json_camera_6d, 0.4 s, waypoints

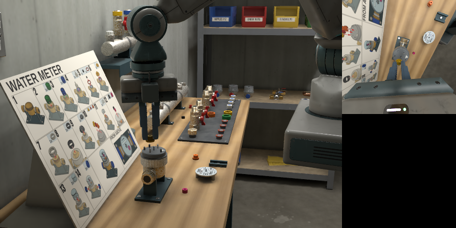R -44 40 852, 2 96 28, 99 -5 12, 11. Camera 401, -1 -96 -27
{"arm": {"position": [-0.044, 0.040, 0.852], "rotation": [-0.132, -0.274, 0.953, 0.991, -0.053, 0.122], "gripper": 0.011}}

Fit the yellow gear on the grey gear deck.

{"arm": {"position": [-0.045, 0.049, 0.848], "rotation": [-0.114, -0.268, 0.957, 0.993, -0.044, 0.106], "gripper": 0.009}}
